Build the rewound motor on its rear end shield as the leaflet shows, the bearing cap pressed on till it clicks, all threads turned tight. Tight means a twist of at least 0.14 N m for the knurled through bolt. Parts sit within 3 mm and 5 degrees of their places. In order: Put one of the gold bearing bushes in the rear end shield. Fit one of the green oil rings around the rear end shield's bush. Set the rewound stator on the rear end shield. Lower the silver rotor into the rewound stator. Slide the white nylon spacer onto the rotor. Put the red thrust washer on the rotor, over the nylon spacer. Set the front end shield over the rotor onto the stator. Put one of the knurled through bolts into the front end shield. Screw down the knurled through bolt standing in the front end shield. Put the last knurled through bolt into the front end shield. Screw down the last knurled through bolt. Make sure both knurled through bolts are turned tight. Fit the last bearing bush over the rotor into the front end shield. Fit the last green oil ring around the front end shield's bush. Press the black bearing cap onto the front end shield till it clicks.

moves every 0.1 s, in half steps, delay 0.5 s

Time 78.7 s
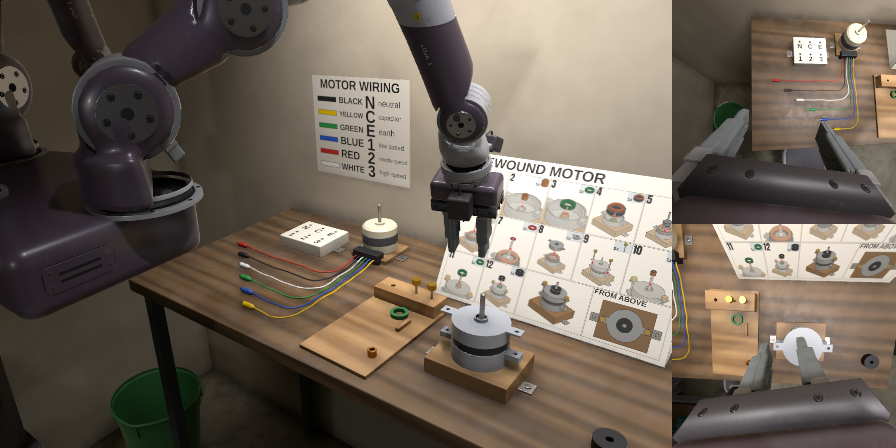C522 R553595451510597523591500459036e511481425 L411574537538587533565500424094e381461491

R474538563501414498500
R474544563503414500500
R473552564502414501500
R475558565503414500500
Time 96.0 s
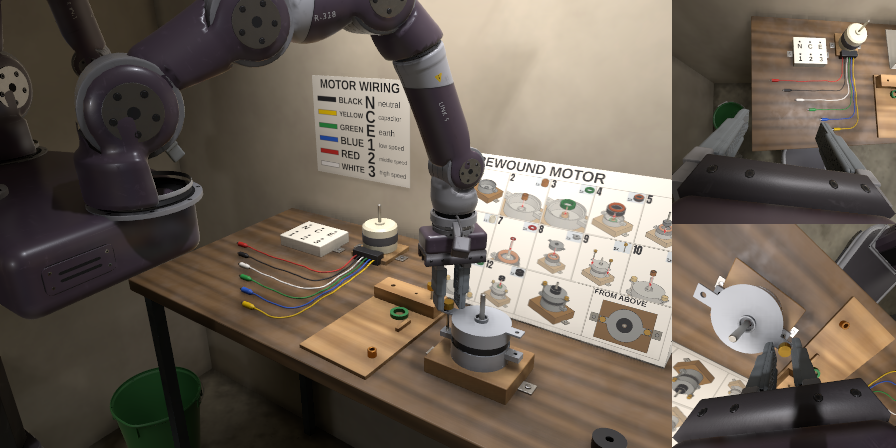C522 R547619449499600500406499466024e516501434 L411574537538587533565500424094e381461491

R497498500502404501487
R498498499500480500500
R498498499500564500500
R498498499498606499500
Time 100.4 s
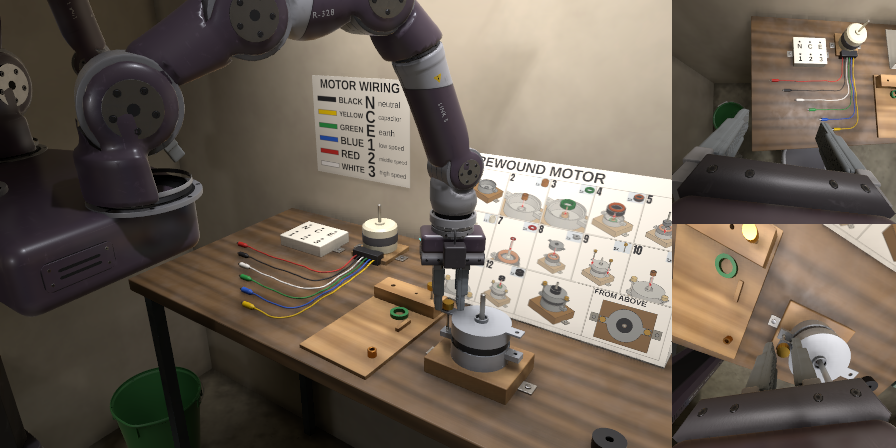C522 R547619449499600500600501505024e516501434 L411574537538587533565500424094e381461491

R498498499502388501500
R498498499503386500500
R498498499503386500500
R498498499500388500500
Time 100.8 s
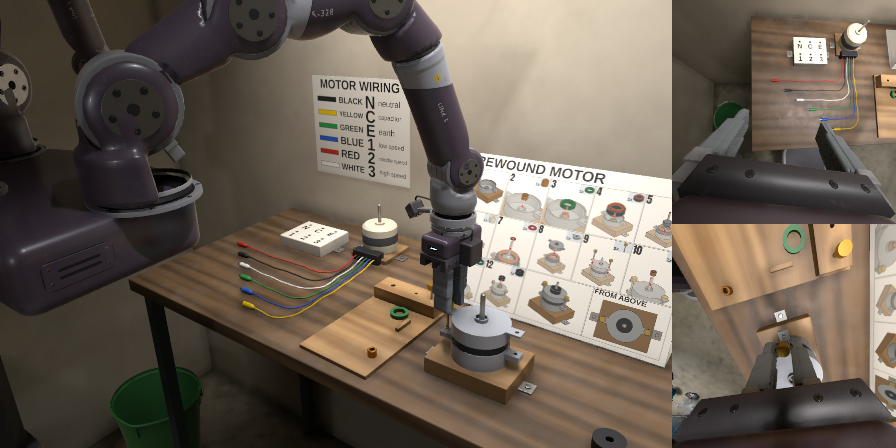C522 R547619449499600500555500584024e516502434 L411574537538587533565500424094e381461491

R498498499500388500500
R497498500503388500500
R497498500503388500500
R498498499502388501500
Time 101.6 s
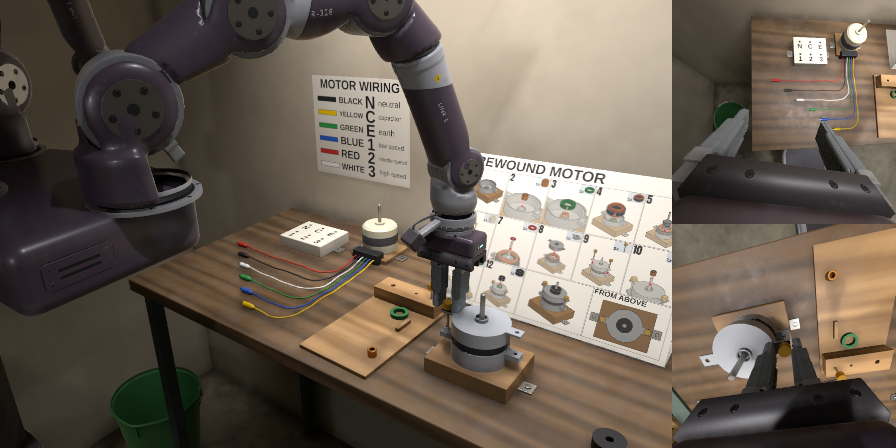C522 R547619449499600500411499546024e515502434 L411574538538587533565500424094e381461491

R498498499501388498500
R498496499502386501500
R498496499502386501500
R498498499503388500500
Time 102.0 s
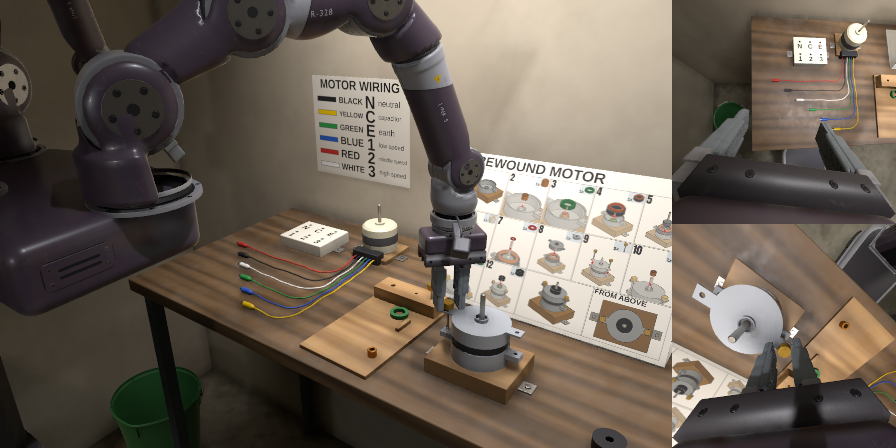C522 R547619449499600500403499476024e515502434 L411574537538587533565500424094e381461491

R498498499503404500487
R498498499500480500500
R498498499498564499500
R498498499498604499500
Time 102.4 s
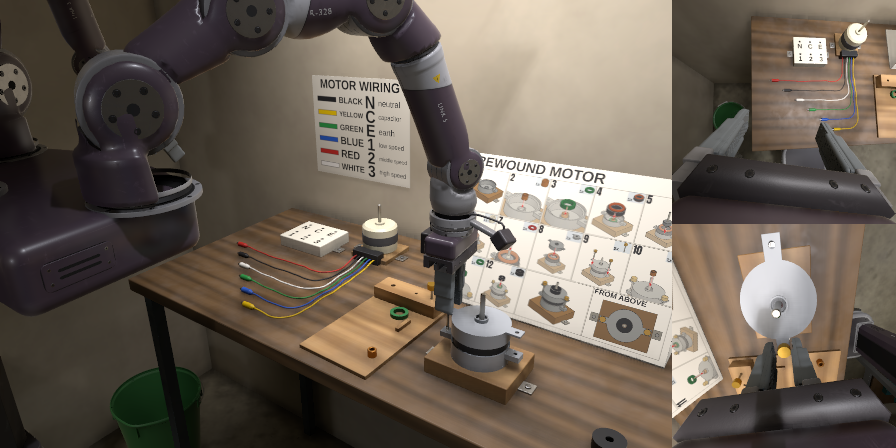C522 R547619449499600500463499407024e515502434 L411574537538587533565500424094e381461491

R498498499498612499500
R498498499497614500500
R498498499497612500500e506498505 Le500500500
R498498499498612499500
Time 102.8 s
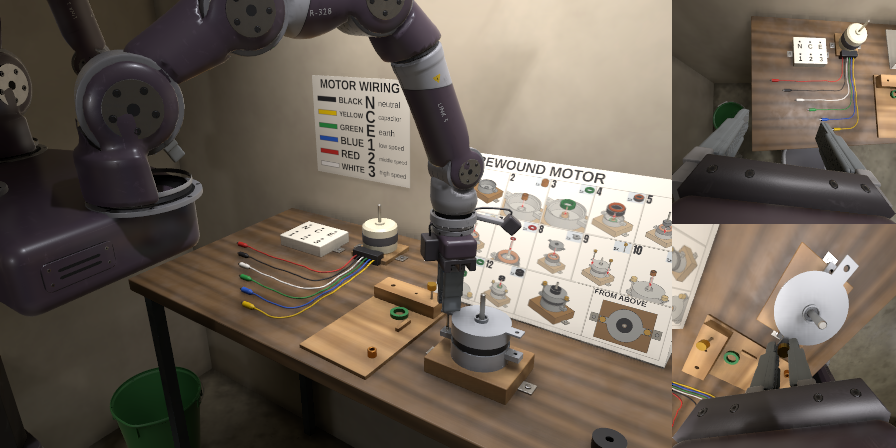C522 R547619449499600500499500400017e515502434 L411574538538587533565500424094e381461491

R498498499498612499500
R500498500497612500500
R500498500497612500500
R500498500498614499500
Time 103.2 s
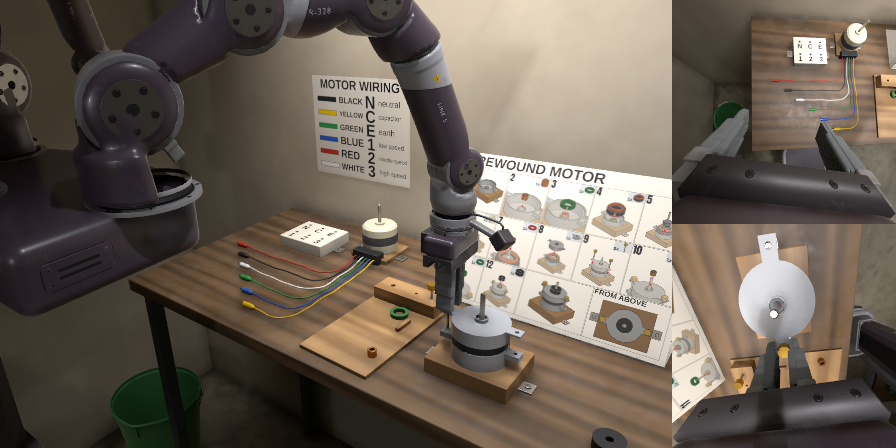C522 R547619449499600500426499433017e516502434 L411574537538587533565500424094e381461491

R500498500498614499500
R500500500498612499500
R500500500498612499500
R500500500498612499500
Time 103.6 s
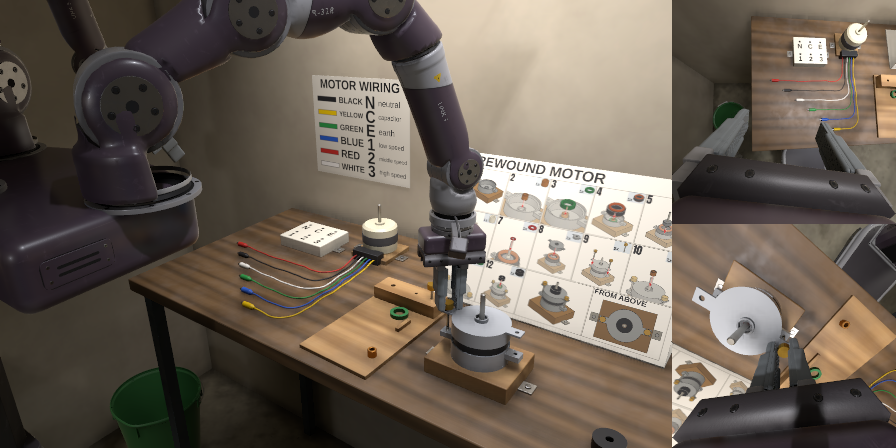C522 R546619449499600499400499509017e516502434 L411574538538587533565500424094e381461491

R500500500498612499500
R501500498498612499500
R501500498498614499500
R501500498498614499500
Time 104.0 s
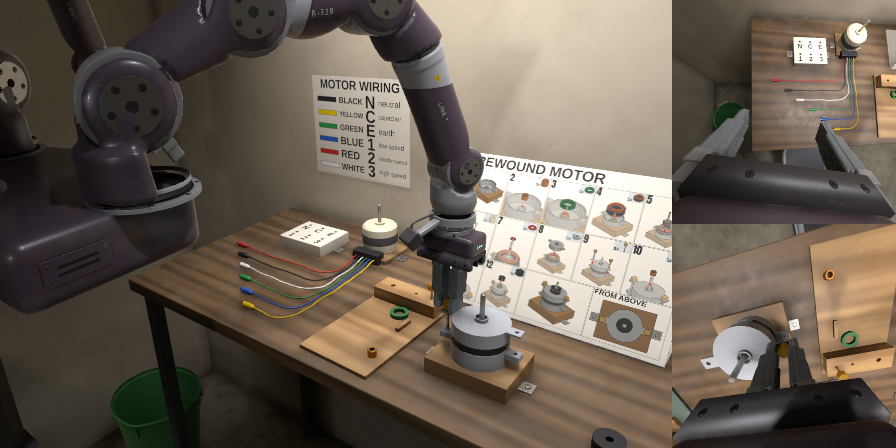C522 R546619449499600499440500580017e516502434 L411574538538587533565500424094e381461491

R501500498497612497500
R501500498497612497500
R500500497498612499500
R500500497498612499500
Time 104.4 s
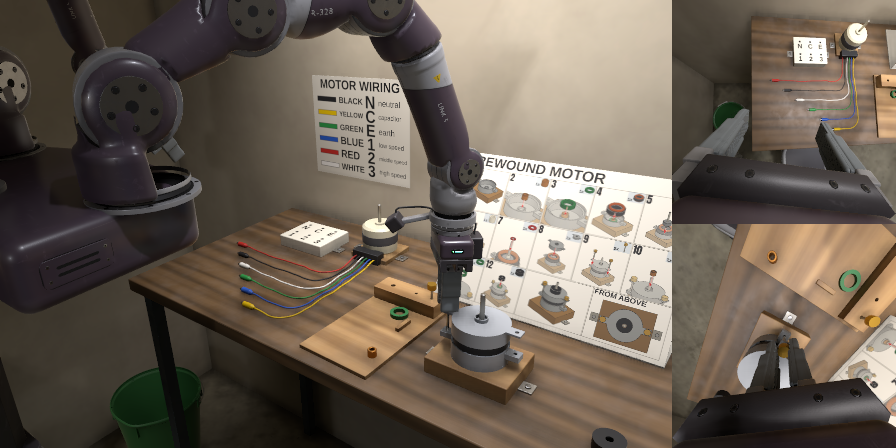C522 R546619449498600500519500598017e516502434 L411574538538587532565500424094e381461491

R500500497498612499500
R500500497498612499500
R500500497497614500500
R500500497497612500500
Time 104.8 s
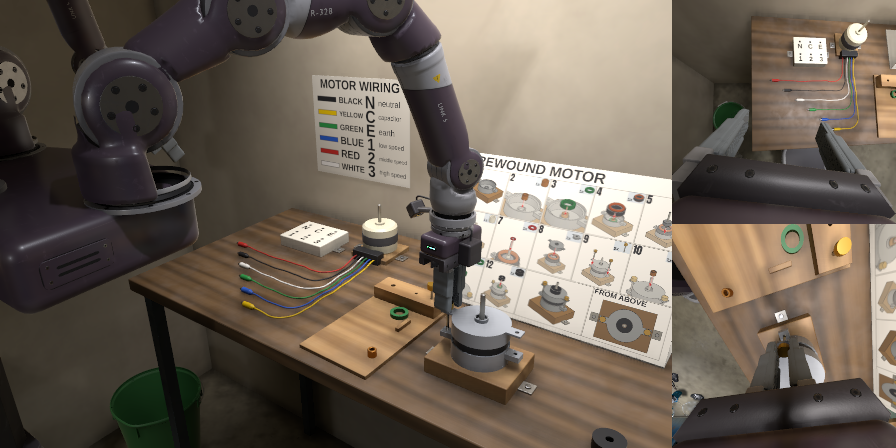C522 R546619449499600500580501561017e516502434 L411574538538587533565500424094e381461491

R498500499497604497500
R498500499498566499500
hold
R498498499500504500500
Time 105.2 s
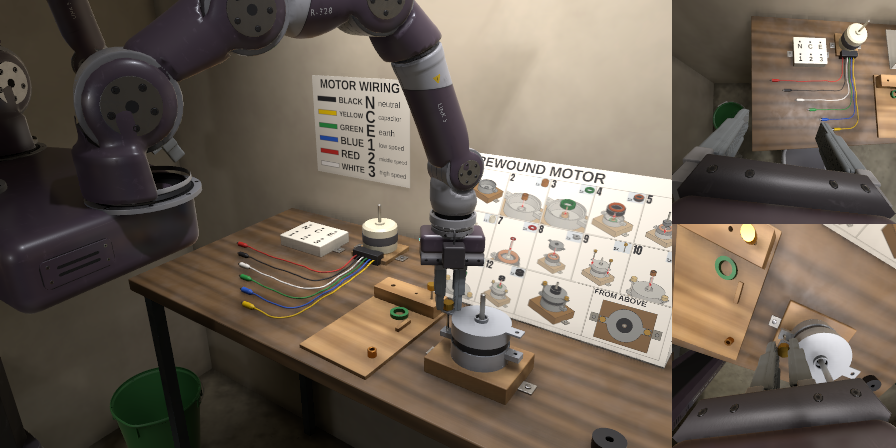C522 R547619449499600500596501472017e516502434 L411574538538587533565500424094e381461491

hold
hold
hold
hold
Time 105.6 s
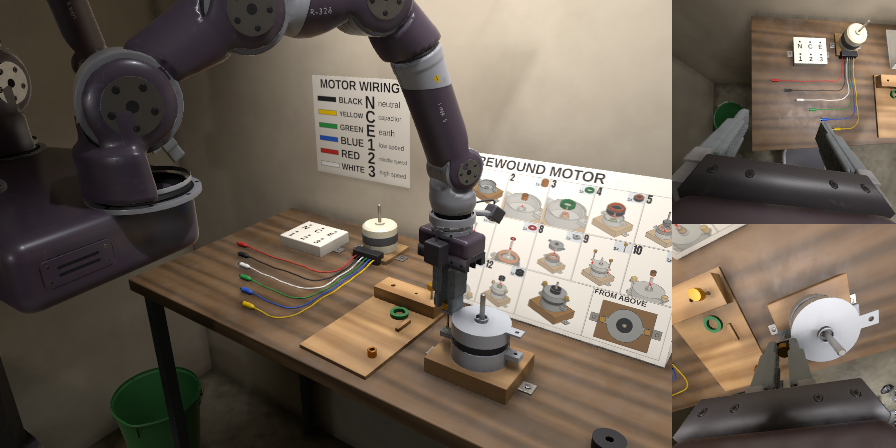C522 R547619449499600500563501422017e516502434 L411574538538587533565500424094e381461491

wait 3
R497498500500454500510
R497498500500408500507
R498498499502390501500
R498496499503388500500
R497496497503388500500
R497498497502388501500
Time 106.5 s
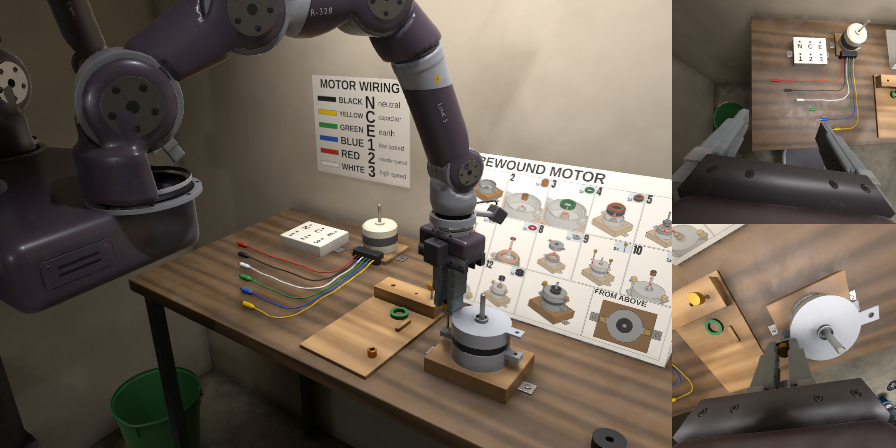C522 R547619449499600500563501422017e515502434 L411574537538587533565500424094e381461491

R498498499502388501500
R497498500502388501500
R497498500502388501500
R498498499502388501500
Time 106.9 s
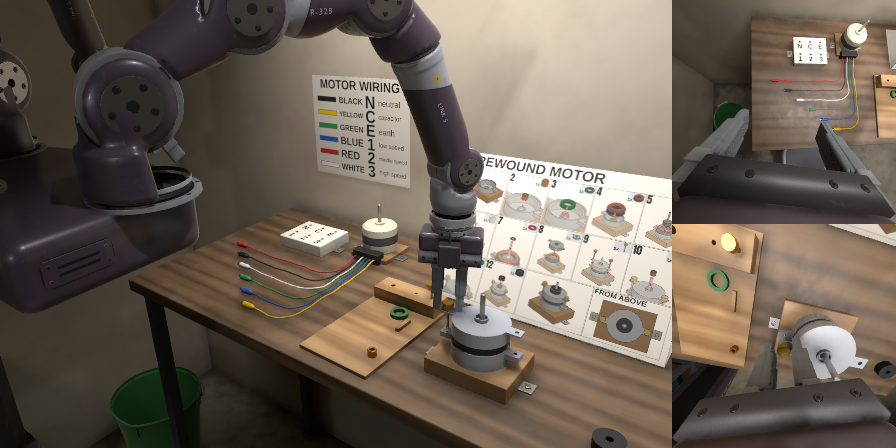C522 R547619449500600500600500495024e515502434 L411574538538587533565500424094e381461491

R498498499503388500500
R498498499503388500500
R498498499502386501500
R498498499502386501500
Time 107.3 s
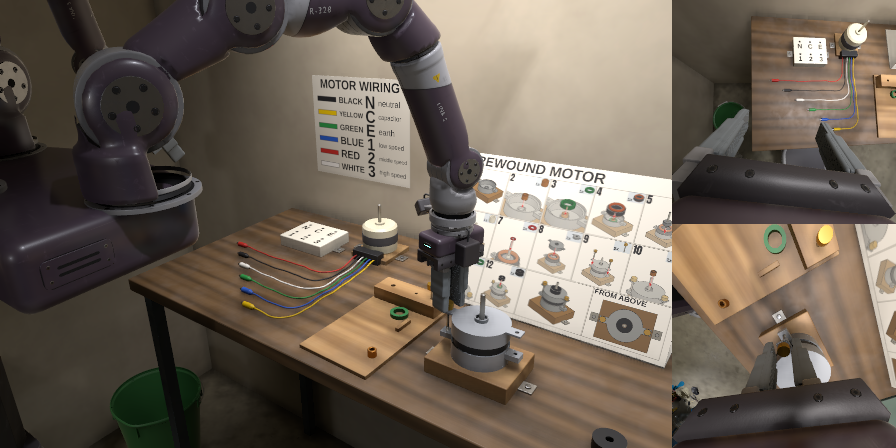C522 R546619449499600500578501563024e515502434 L411574537538587533565500424094e381461491

R498498499503388500500
R498498499503388500500
R498498499502388501500
R498498499500388500500
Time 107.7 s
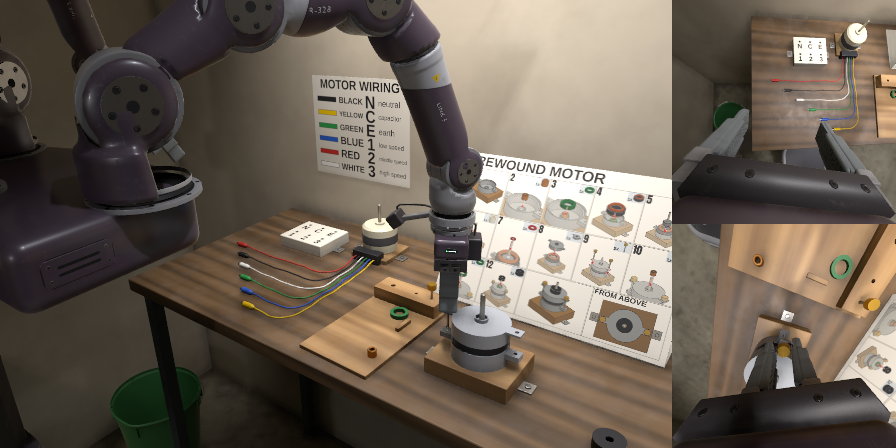C522 R546619449499600500495500600024e515502434 L411574537538587533565500424094e381461491

R498498499501388498500
R497498500503388500500
R498498499502388501500
R498498499502388501500
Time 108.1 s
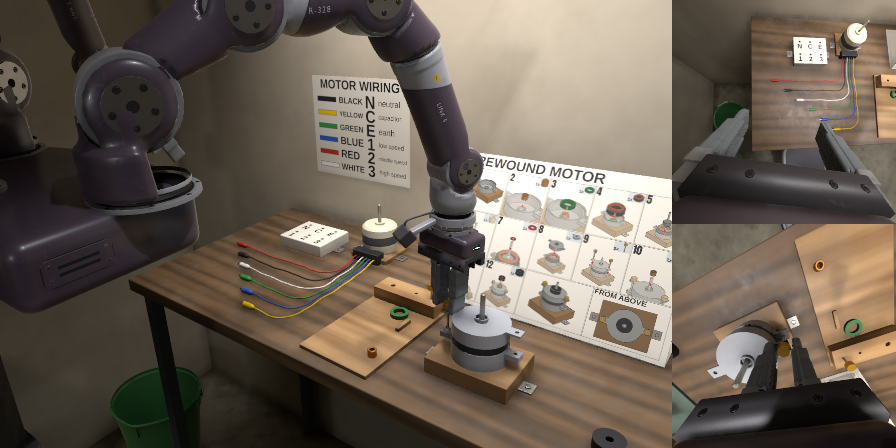C522 R546619449499600500423499563024e515502434 L411574537538587533565500424094e381461491

R498498499503388500500
R498498499503388500500
R498498499503388500500
R498498499503388500500
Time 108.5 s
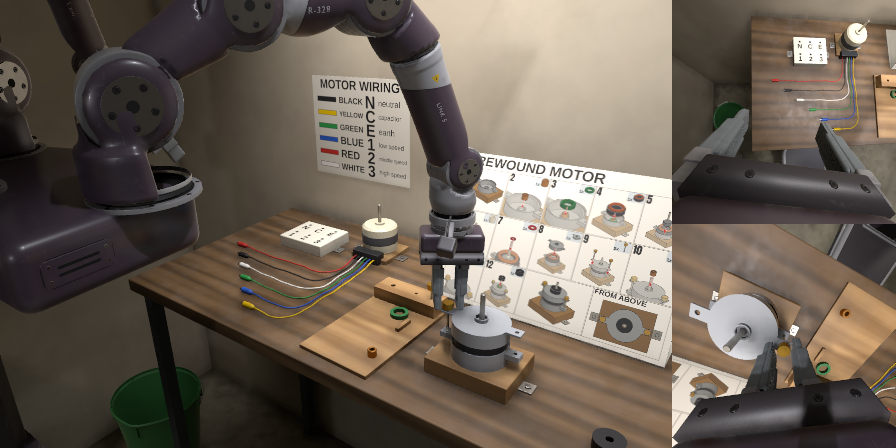C522 R546619449499600500400499496024e515502434 L411574538538587533565500424094e381461491

R498498499501390498500
R498498499500404500487
R497498500500480500500
R497498500500564500500
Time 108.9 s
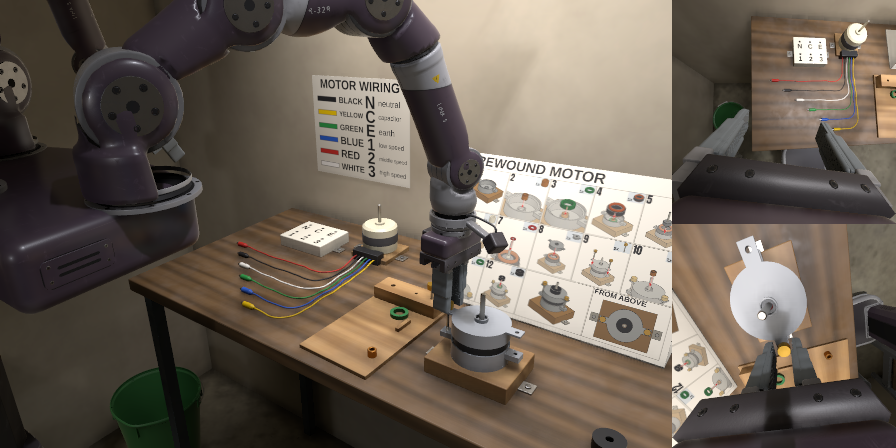C522 R547619449499600500444499417024e515502433 L411574537538587533565500424094e381461491

R497498500498606499500
R497498500498612499500
R497498500498612499500
R497498500498614499500
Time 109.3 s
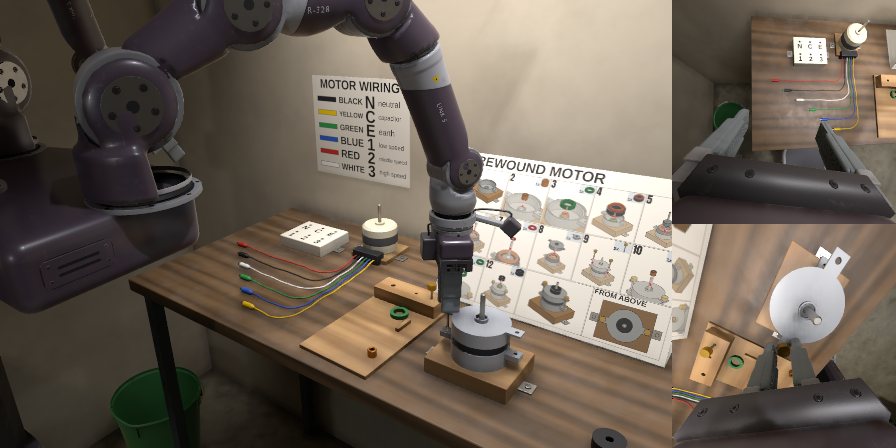C522 R547619449499600499512500401017e515502434 L411574537538587533565500424094e381461491

R497498500497614500500
R497498500499612502500
R497498500500612500500
R497498500498612499500
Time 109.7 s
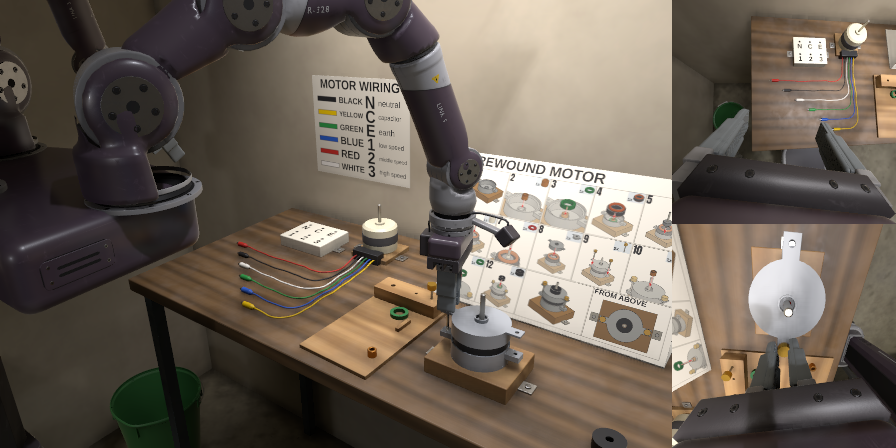C522 R547619449500600500442500419017e515502433 L411574537538587533565500424094e381461491

R497498500498612499500
R497498500498612499500
R497498500500612500500
R497498500500612500500
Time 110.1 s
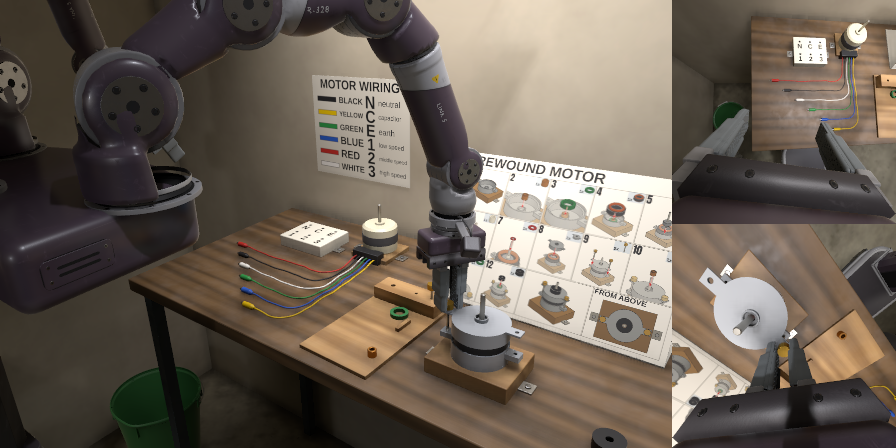C522 R547619449499600500402499479017e515502434 L411574537538587533565500424094e381461491

R497498500500612500500
R497498500497612500500
R497498500497612500500
R497498500498612499500
